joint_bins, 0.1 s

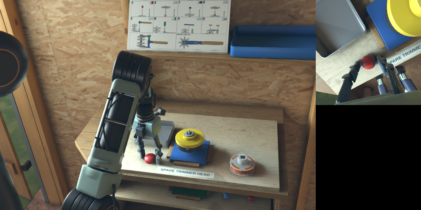R joints -1 40 24 99 -22 45 -145, 515 166 41, 1 0 -100, 1 -100 0, 63. Torso joints 356. Camera -363 -487 940, 71 48 -52, 52 -85 -8

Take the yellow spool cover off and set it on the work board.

128 127 128 128 128 129 128 117 128
